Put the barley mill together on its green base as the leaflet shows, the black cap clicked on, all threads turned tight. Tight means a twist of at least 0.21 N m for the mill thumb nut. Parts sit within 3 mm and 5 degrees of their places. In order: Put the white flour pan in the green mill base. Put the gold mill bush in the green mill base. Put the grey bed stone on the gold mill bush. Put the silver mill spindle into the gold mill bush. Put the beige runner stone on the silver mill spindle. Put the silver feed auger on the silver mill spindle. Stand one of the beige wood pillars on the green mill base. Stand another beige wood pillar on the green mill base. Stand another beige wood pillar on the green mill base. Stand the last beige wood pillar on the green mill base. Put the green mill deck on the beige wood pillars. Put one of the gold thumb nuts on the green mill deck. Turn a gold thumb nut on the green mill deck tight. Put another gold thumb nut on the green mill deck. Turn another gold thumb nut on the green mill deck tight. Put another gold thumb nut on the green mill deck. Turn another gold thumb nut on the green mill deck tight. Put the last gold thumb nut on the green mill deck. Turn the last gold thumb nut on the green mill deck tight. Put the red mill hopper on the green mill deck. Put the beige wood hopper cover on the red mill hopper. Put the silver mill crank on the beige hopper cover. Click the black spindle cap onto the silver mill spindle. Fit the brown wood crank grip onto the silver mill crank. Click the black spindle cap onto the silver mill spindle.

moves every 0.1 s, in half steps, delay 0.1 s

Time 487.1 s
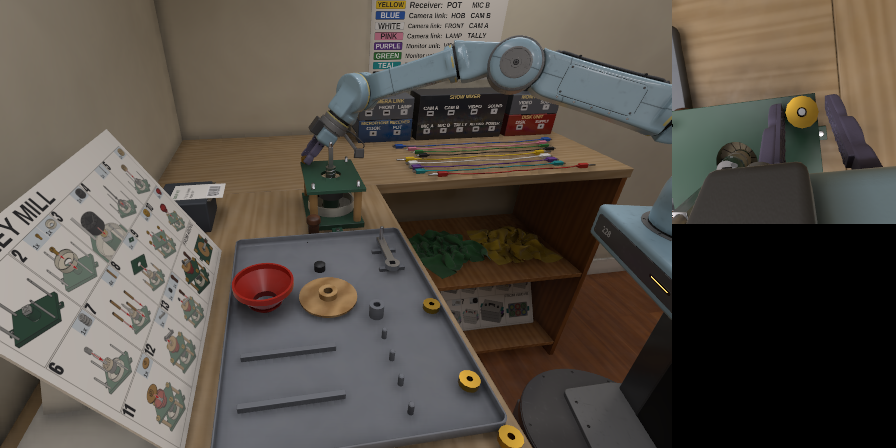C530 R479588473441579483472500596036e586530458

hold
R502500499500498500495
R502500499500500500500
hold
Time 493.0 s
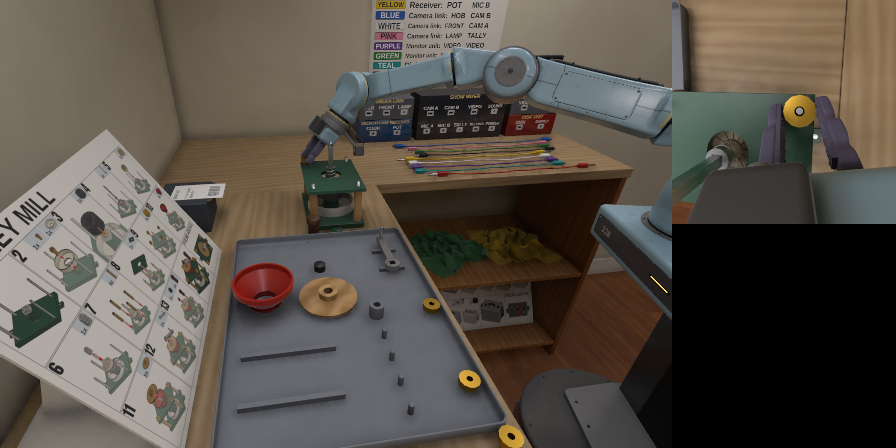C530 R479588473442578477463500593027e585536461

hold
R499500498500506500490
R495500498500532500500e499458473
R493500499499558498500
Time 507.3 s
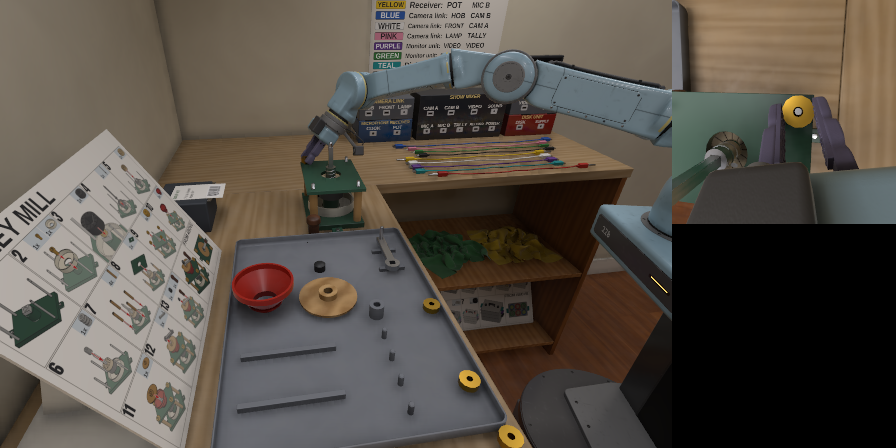C530 R479588474443579477463500593025e584536458

R496498497500524500500
R494500497500554500500
R492500498500566500500
R495498498500544500500
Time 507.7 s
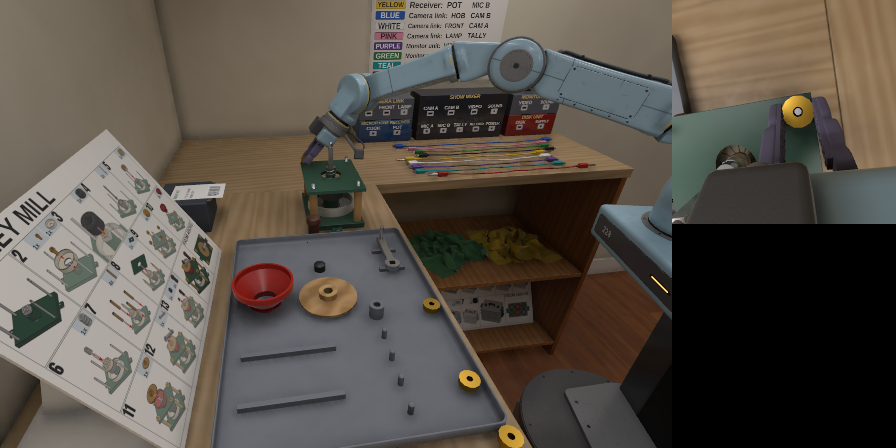C530 R478588474439579493489500599025e584529455

hold
hold
hold
R497498499500518500500
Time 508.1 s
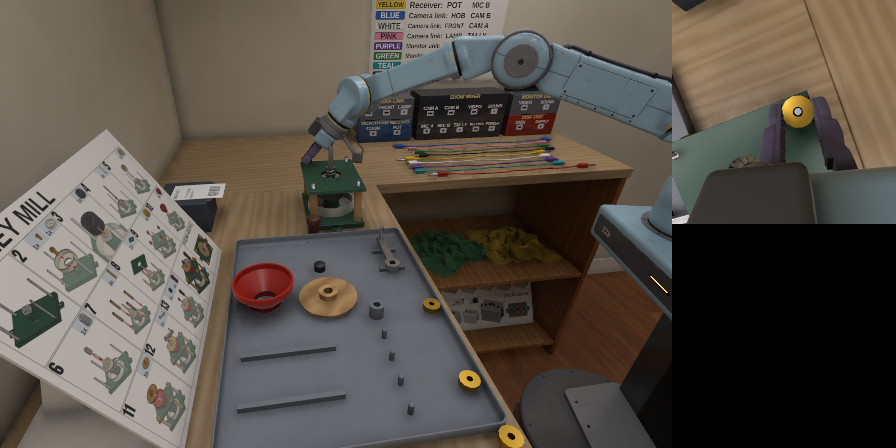C530 R478588474438579501502500600025e584526449

R496498500500534500500
R497498499500526500500
hold
hold
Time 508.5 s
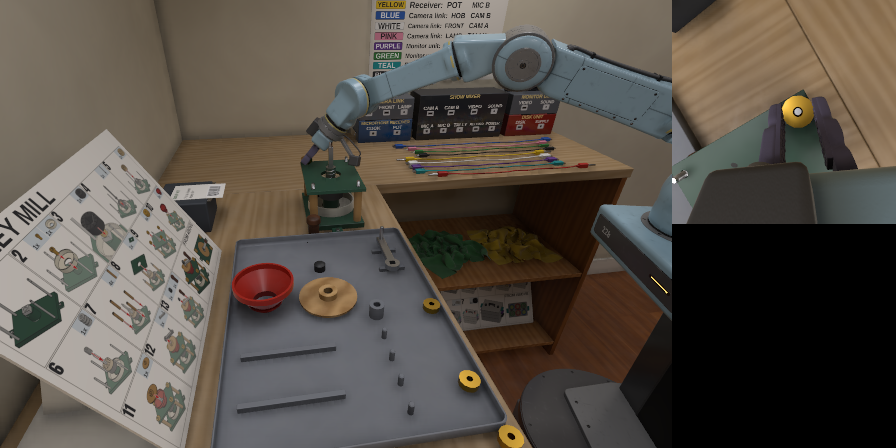C530 R477588474439579511518500598025e582525443

R499498498500500500511
hold
hold
hold
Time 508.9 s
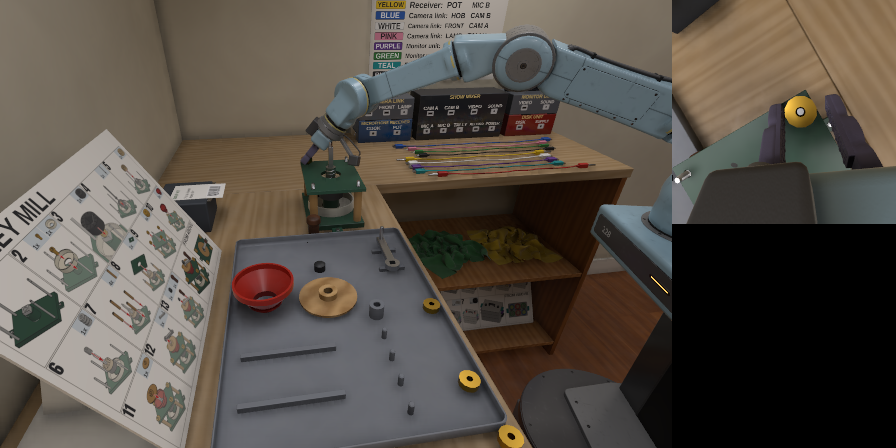C530 R477588474439579511518500598036e582525443

R503502501500496500500
R505502497500470500500
R506502494500444500500
R506500499500432500500
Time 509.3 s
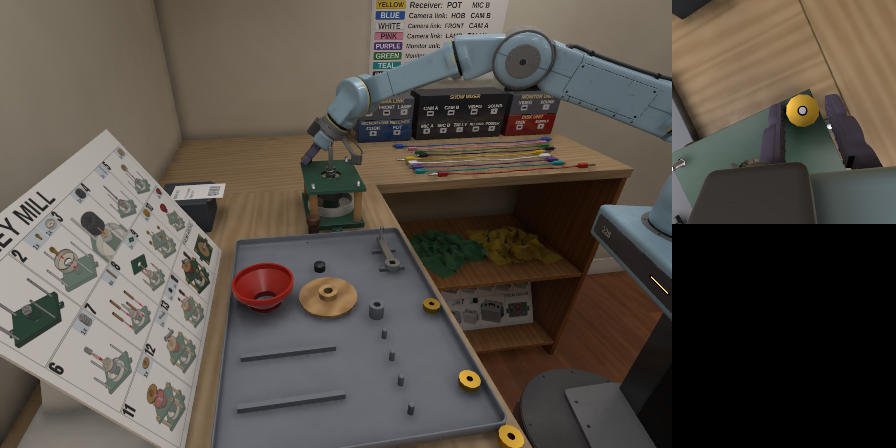C530 R478588473438579502503500600036e583525446

R507498501500430500484
R506498503498452501500
R505500504498480501500
R502500499
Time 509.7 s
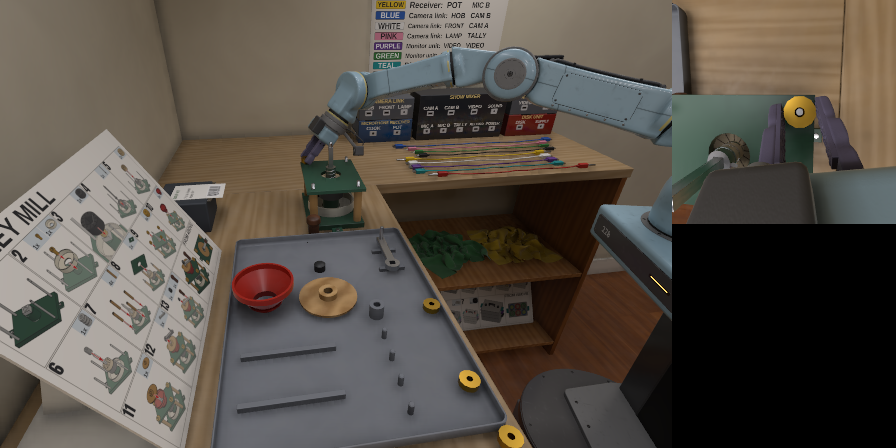C530 R479588473442579477464500593028e585535458

hold
hold
R501500497500502500490
R496500497500524500500e499466478
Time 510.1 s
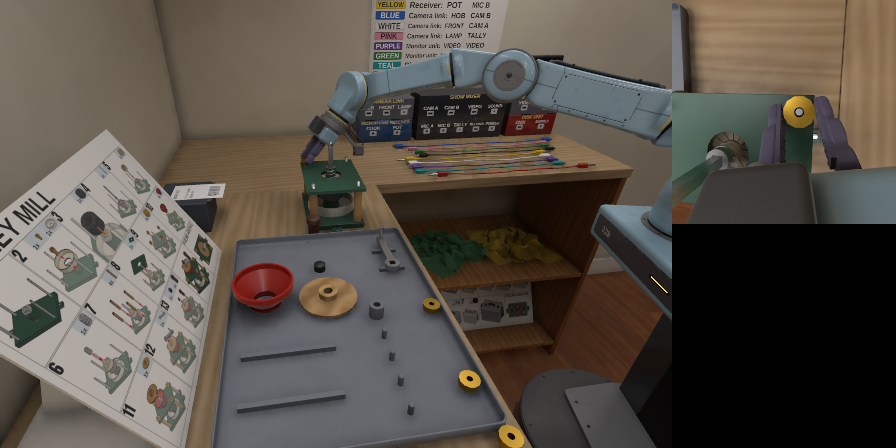C530 R479588473442578477463500593027e584536459

R493502499500552500500
R494500501500566500500
R496500500500544500500
hold
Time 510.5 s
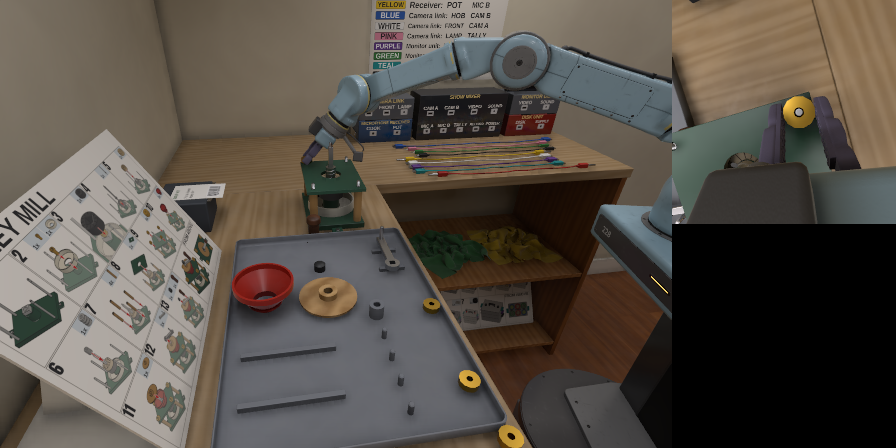C530 R478588474438578499498500600026e584527451

R500500500500504500500
hold
hold
R498500501500518500500
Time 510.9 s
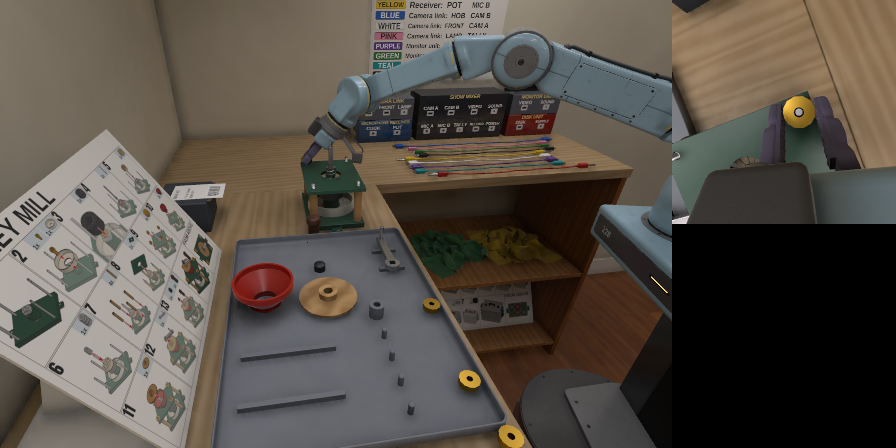C530 R477588474438578501502500600026e583525448

R498500501499534498500
R498500501500524500500
R500500500500508500500
hold
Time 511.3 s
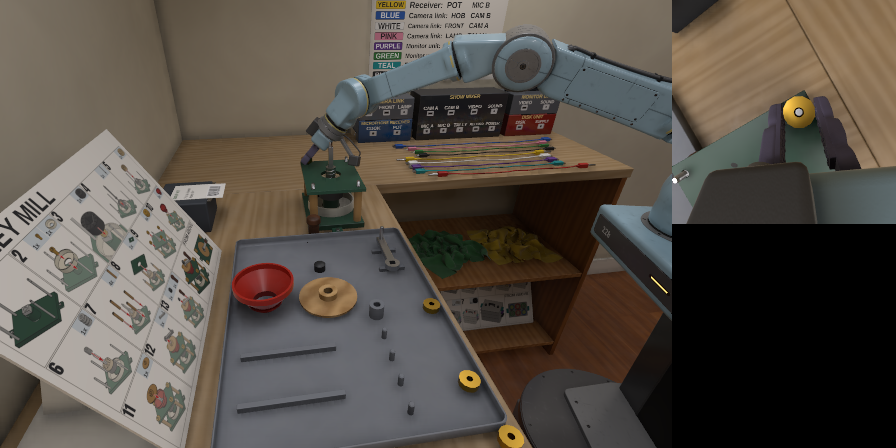C530 R477588474439578511518500598026e582525443

hold
R500500500500500500510
hold
hold
hold
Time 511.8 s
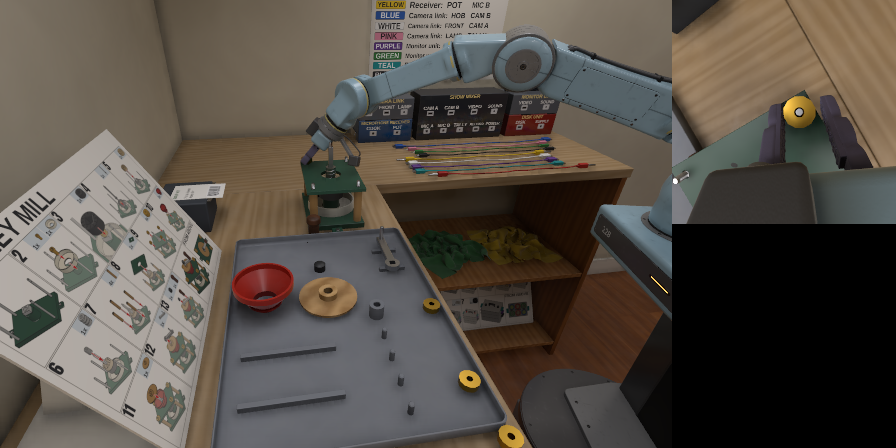C530 R477588474439578511518500598037e582525442

R503500498499486498500
R506502494499456498500
R507500496500436500500
R507500501501430502500
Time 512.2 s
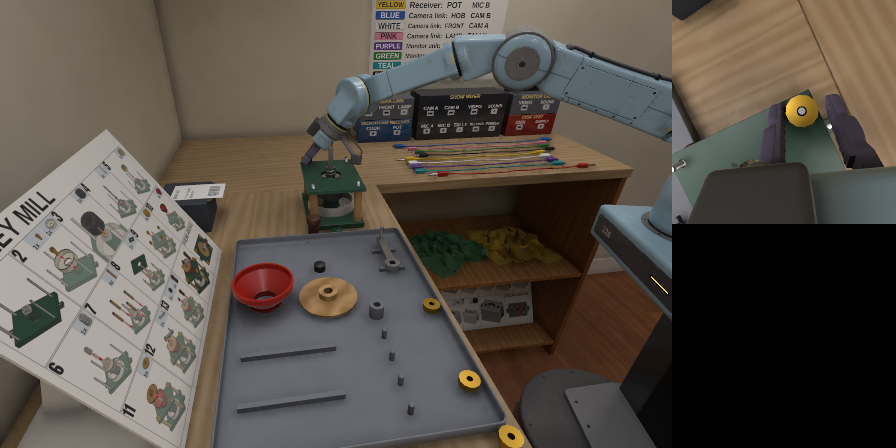C530 R477588473439579505509501600037e583526447

R508498502501440502484
R506500503498466501500
hold
R499500498500498500500
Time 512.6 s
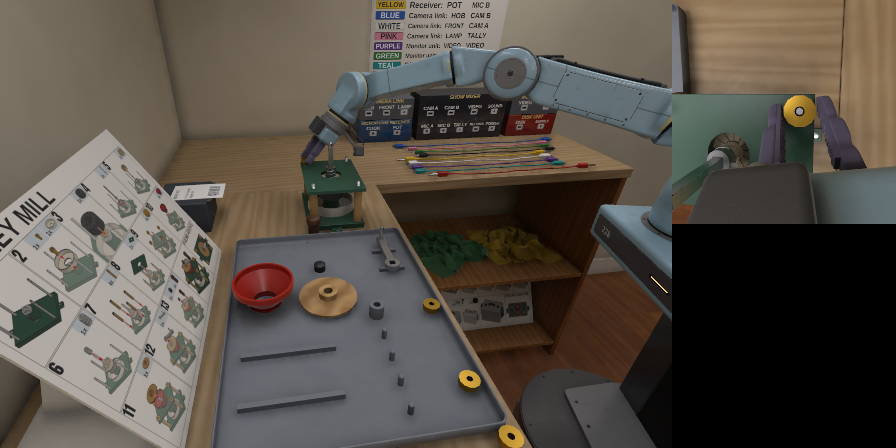C530 R479588473442579478464500593028e584535458

hold
hold
R499500498500512500490
R495500498500538500500
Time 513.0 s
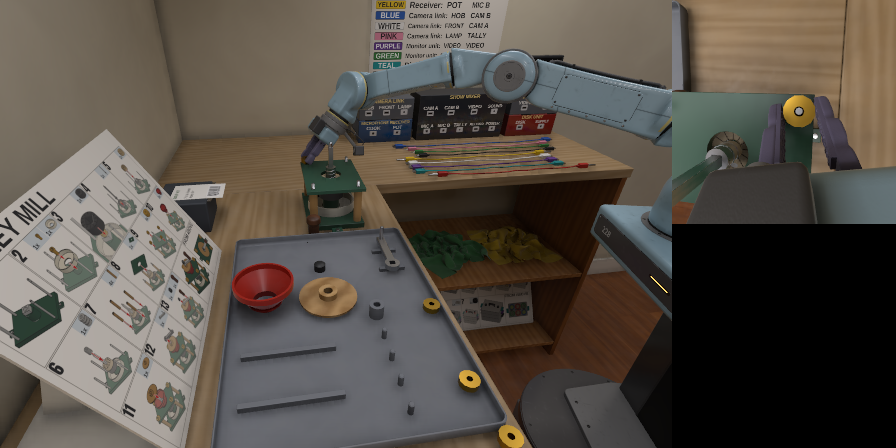C530 R479588473442579477463500593027e584535458

R491500500500562500500
R494500501500558500500
R496500500500530500500
hold
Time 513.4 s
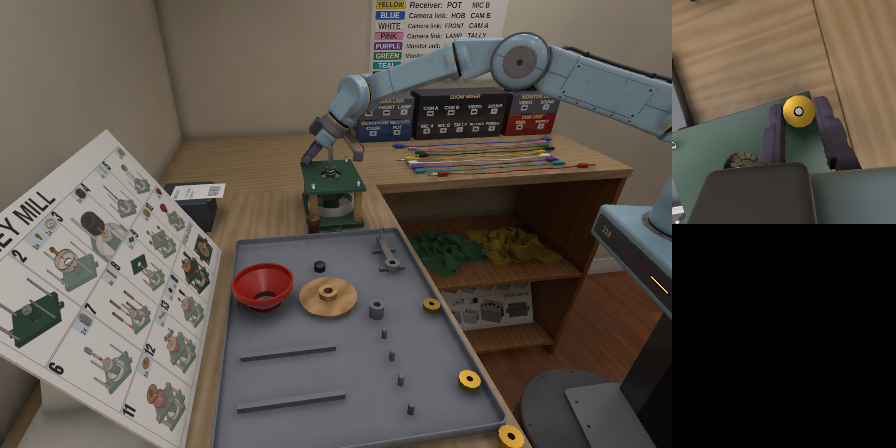C530 R478588474438579499498500600027e584526450

hold
R498500501500518500500
R497500502500534500500
R497500502500526500500
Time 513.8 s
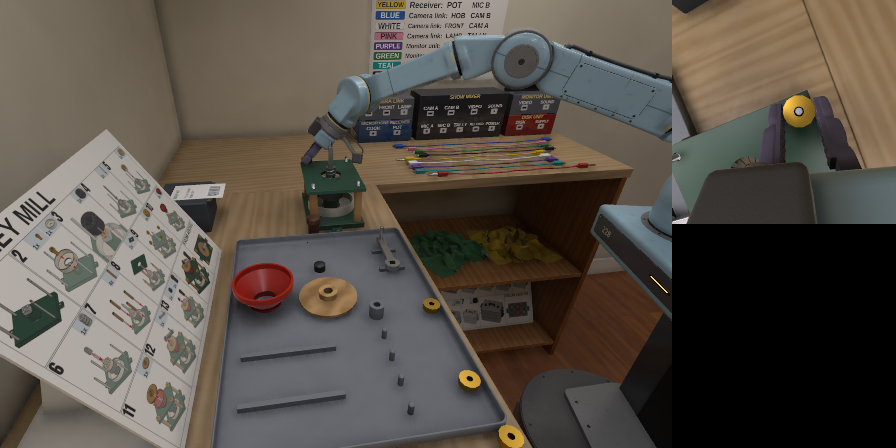C530 R477588474438579504507500600027e583525447

hold
hold
R500500500500500500510
hold
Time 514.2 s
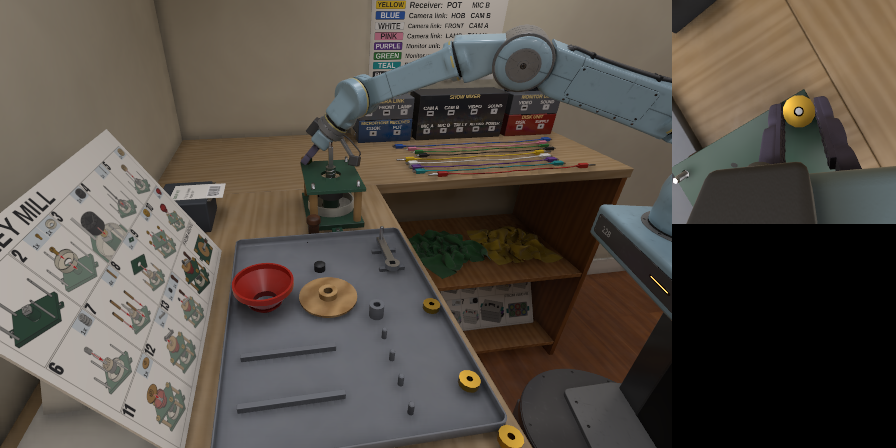C530 R477588474439579511518500598027e582525443

hold
hold
R500500500500496500500
R503500496500470500500
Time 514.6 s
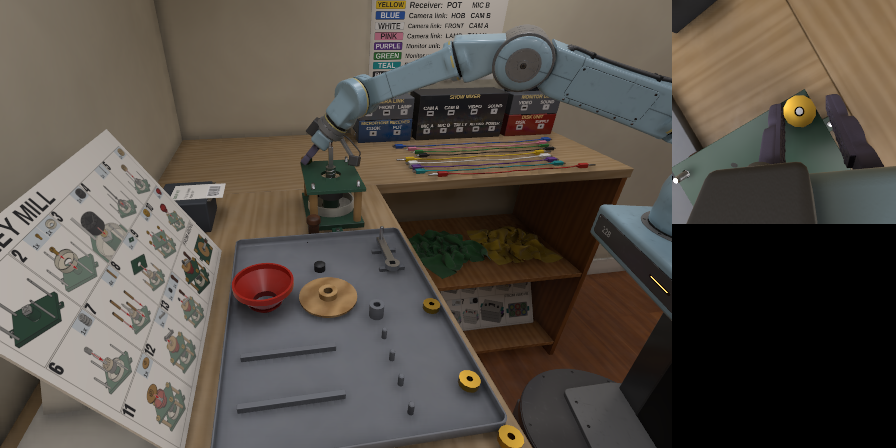C530 R477588474439579511518500598037e582525443

R508502493500444500500
R509500500500432500500
R507498501500432500484
R505500502500452500500
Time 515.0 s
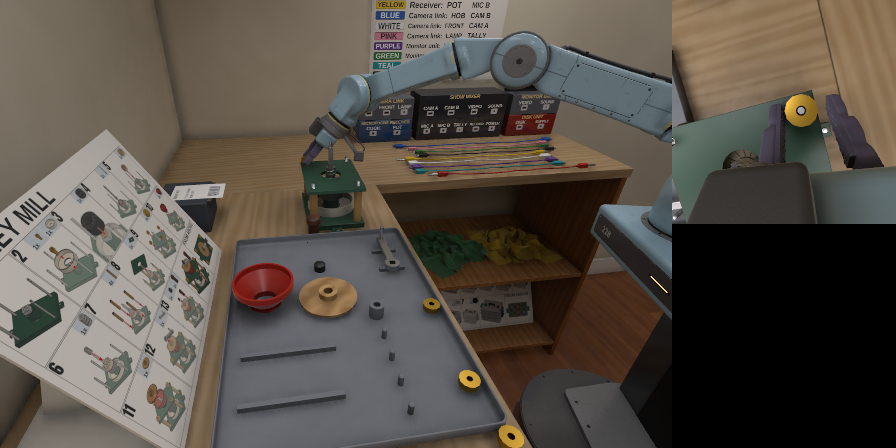C530 R478588473439579490484500599037e584528454

R505500504498480501500
hold
hold
hold
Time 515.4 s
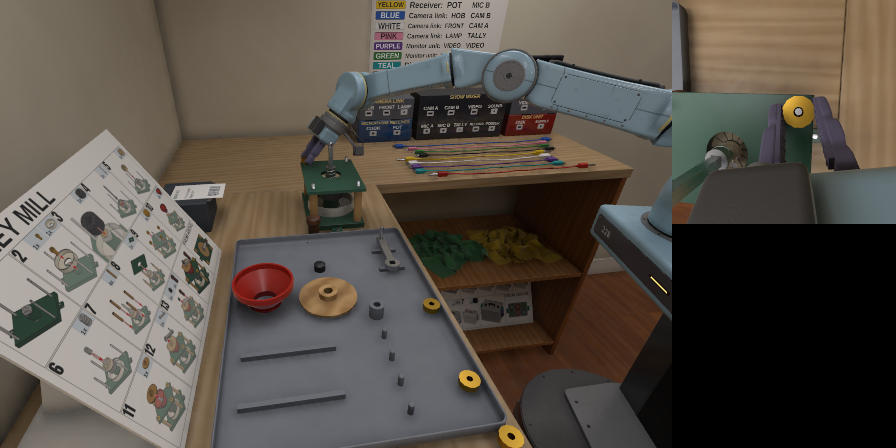C530 R479588473442579477463500593026e584536459

hold
R501498497500500500490
hold
hold
R501498497500502500500
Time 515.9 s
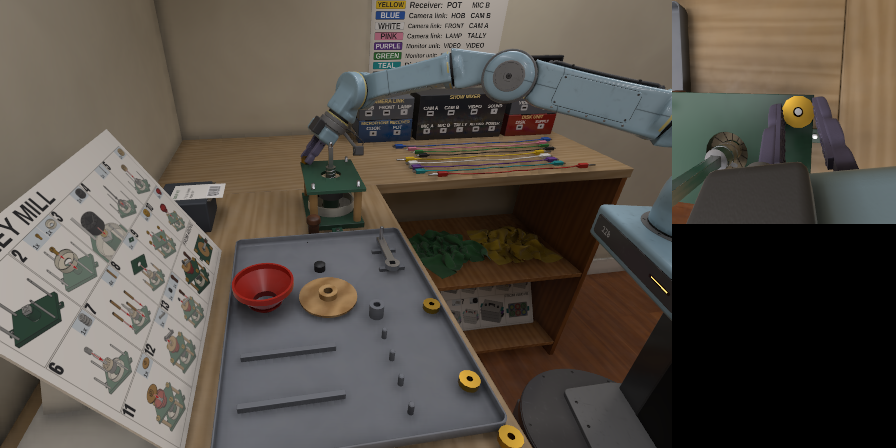C530 R479588474442579477463500593025e584536459

R498498497500524500500
R495500498500552500500
R493500499500564500500
R496498500500546500500
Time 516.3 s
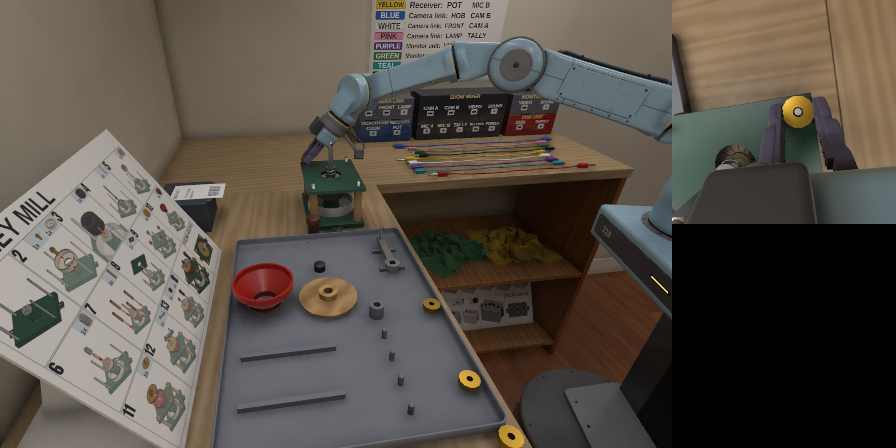C530 R478588474439578488481500598025e585530455

hold
hold
hold
R497498499500520500500
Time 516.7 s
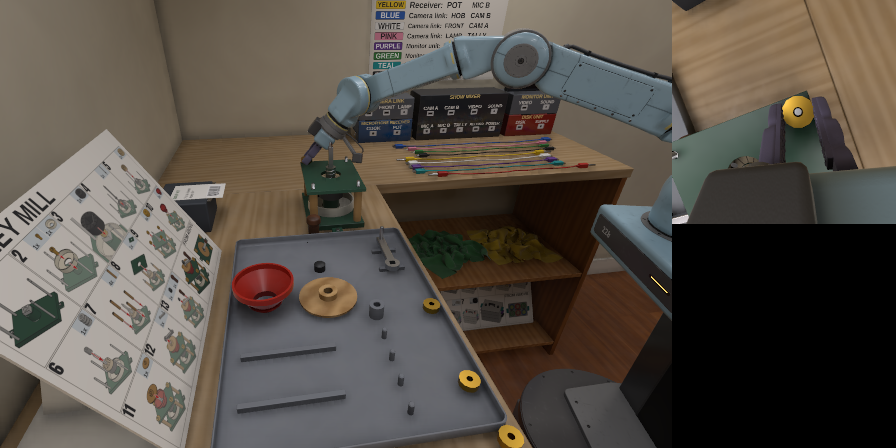C530 R478588474438579501501500600025e584526450

R496498500500534500500
R497498499500526500500
hold
hold
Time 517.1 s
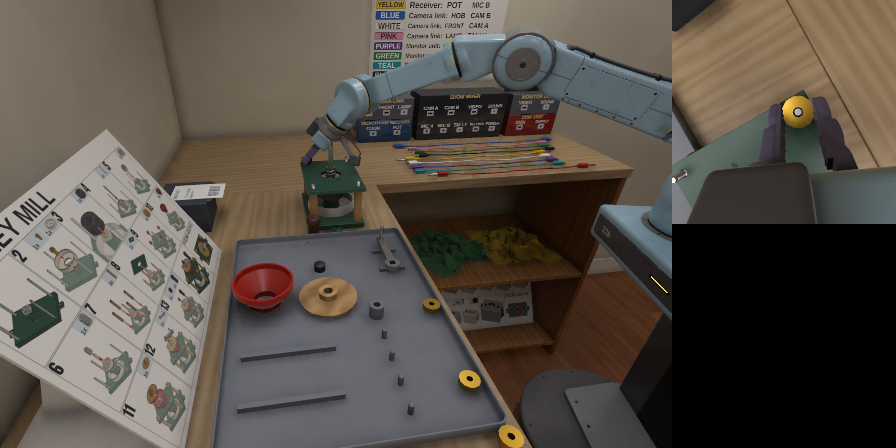C530 R477588474439579510517500599025e582525444

hold
R499498498500502500511
hold
hold
hold
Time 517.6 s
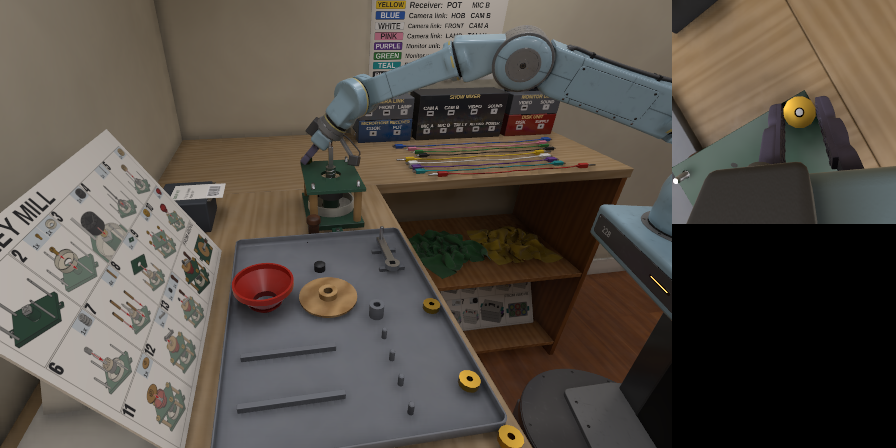C530 R477588474439579511518500598033e582525443

R504502500500484500500
R506502494500456500500e513504548
R509500495500436500500
R508500498500428500500
